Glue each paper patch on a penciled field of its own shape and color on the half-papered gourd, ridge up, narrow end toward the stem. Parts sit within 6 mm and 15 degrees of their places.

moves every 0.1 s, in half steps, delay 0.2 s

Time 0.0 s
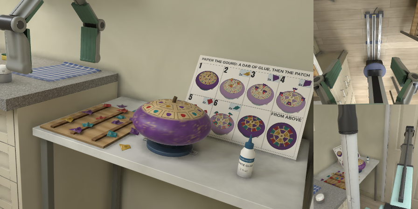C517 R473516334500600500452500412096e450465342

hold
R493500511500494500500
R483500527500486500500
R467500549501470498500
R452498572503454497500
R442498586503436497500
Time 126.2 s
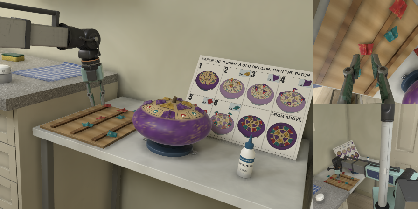C517 R453583516518598506598482510024e429525492

R510550503
R506536502
hold
R502508501
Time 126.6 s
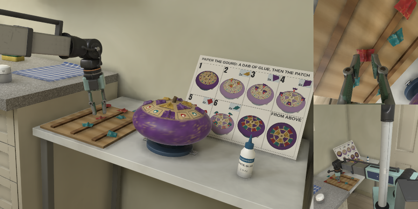C517 R455591516518598505598482510024e430533493

hold
R500500500501500498476
R500500500
hold
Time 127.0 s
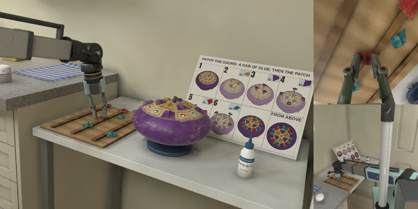C517 R455593516518598505598482510024e430533493

hold
hold
hold
R496478499
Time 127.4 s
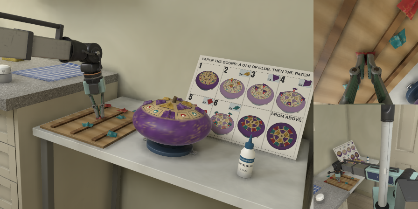C517 R455593516519598505598481510006e430534493

R497452497499502502500
R518422486499512504500
R550406474498524508500
R584400462499540510500
R609400454498552514500
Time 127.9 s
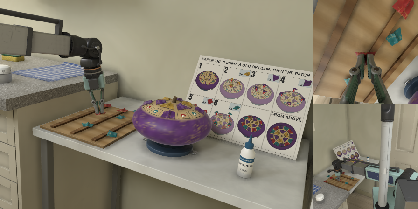C517 R456585515518598505598482507006e433525492

R620404451496560515500
R627408450495566517500
R629416451494570517500
R631422449493572519500
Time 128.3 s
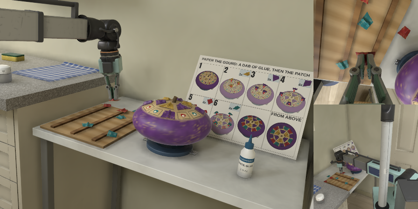C517 R473569508510599500597490479006e453511489

R633434448493574519500
R638446445493574519500
R645462443491572518500
R648476441491570518500
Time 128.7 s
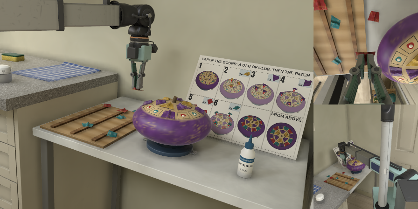C517 R494557499499600494582498442006e480500486

R652494440490566516500
R652506440490562516500
R648520441490554514500
R637532443493544513500
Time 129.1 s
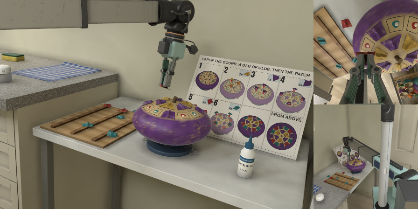C517 R518553490486599492553501415006e509499479

R599544451496532507500
R561550464497518503500
R524544479
R505532489
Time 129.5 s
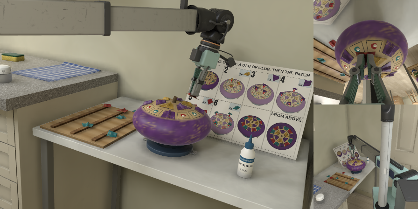C517 R539558481477597493531501405006e531505472

R499518496500502500500
R499508498
R498504499
hold
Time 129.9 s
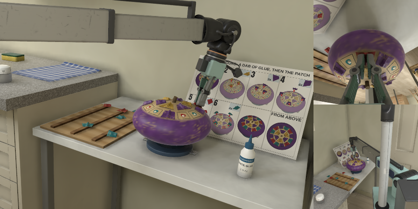C517 R540563479477597493529500404006e531508471

hold
R500500500
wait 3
R500502500500500500518
hold
hold
R500502500
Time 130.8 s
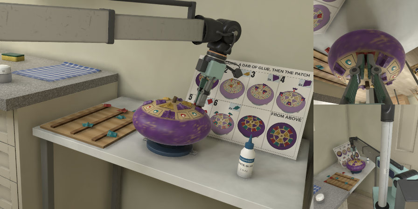C517 R540563479477597493528500404006e532508471

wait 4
R500500500
hold
R499492504
R497478512
R484466531500496500500
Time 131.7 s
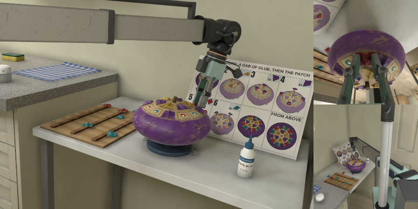C517 R540563479477597493528500404024e531508471

R460464560500488500500
R432470586499480502500
R409482604497470503500
R396494613497464503500
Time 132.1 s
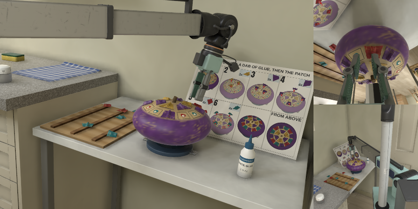C517 R535558487477597492533500406024e527504479

R391506618497460503500
R394528613497458503500
R406560600497456505500
R427592576498458506500
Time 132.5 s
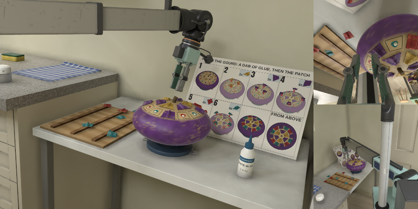C517 R519558505478596486552499415024e511504499

R455616546499462504500
R478622519499470504500
R489606503499478502500
R495578497499486502500
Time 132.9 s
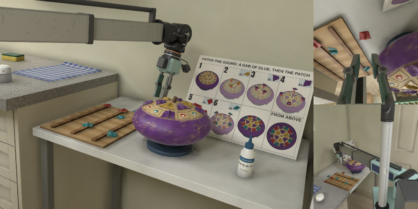C517 R509575515479596479570500429024e502519510

R495542497
R499520498
hold
hold
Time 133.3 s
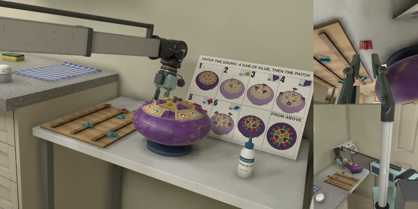C517 R508585515480595478574500433024e501528511

hold
R497512495
R494528492
R489546487501500498500
R487556486
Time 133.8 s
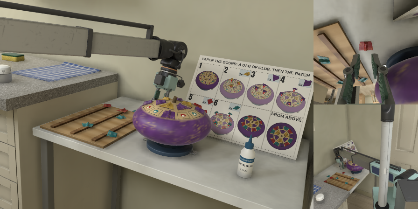C517 R508586514480595478574500433024e501530510

R489554487
R492542490
R495526495
hold
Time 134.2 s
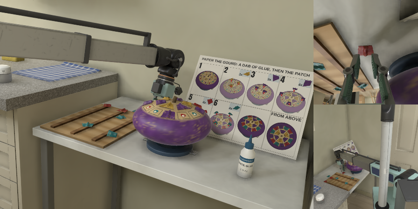C517 R507594512480596478574500433024e499537508

hold
hold
R500500500500502500476
hold
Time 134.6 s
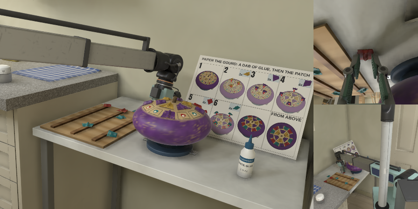C517 R506596512480596478574500433024e498539508

hold
hold
hold
hold
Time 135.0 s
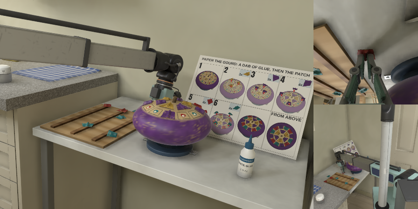C517 R506596512480596478574500432006e498539508

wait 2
R503478503
R508452508
R512410511503506497500
R512380511504512491500
R508354508508520486500
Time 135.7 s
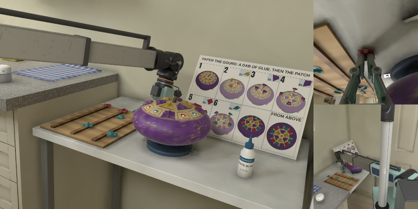C517 R507592512480596478574500432006e499533509

R502344499511526482500
R493348471512532478500
R483364438514536477500
R471400397515538475500
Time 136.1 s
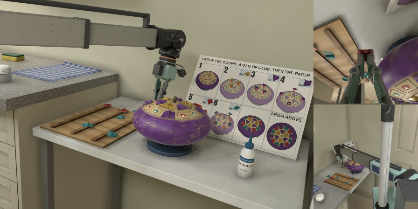C517 R508569513486598485565497424006e496510505

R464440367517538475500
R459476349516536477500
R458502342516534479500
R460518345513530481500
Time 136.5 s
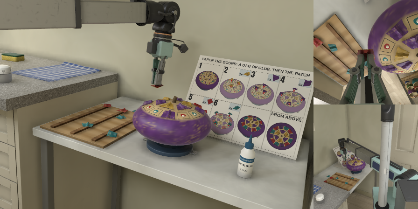C517 R504553497498600495548497412006e483498481

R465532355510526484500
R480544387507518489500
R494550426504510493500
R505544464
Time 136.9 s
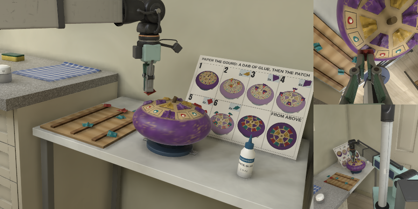C517 R497556472508600502532500405000e471502455

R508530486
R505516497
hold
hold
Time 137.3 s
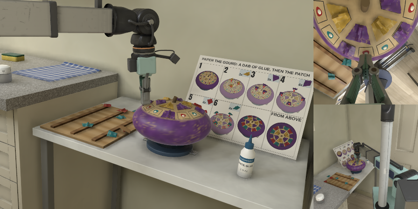C517 R497563466510599503529500404000e470507451

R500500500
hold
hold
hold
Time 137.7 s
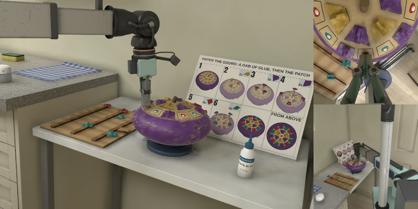C517 R498563466510599503529500404000e470507451

R494490515496492501540
R485480533491482504540
R474472559481464508540
R465474580472448511527
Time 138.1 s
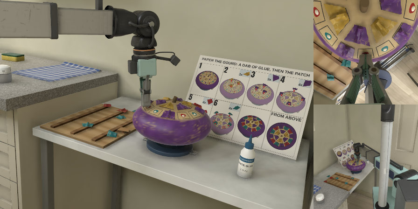C517 R497563467510600502531499405006e470506454

R457482592464432518500
R456492598459424522500
R456504598456420526500
R459518595456418528500
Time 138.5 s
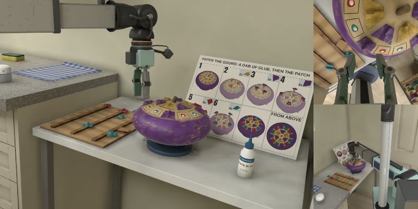C517 R492559479504599489558489419043e469504474

R461538587457418532500
R463558577458420535500
R470580560460426535500
R476592543463436532500
